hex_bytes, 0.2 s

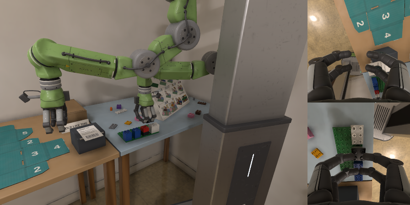R -33 389 810, 1 100 1, 57 0 -82, 16, tips 19 -16 131, 18 16 131, -18 7 127, -18 -7 127. L -321 311 564, 0 100 0, -32 0 95, 32, tips 18 24 131, 18 -24 130, -18 -24 130, -18 24 131. Base. Camera 467, 1 34 94, 100 -3 0

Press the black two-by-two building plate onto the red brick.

78E8168957EE7F57E2FC4800800800800800800800800800800800800800800800800800800BFD800800800800800800800800800800800800800800800
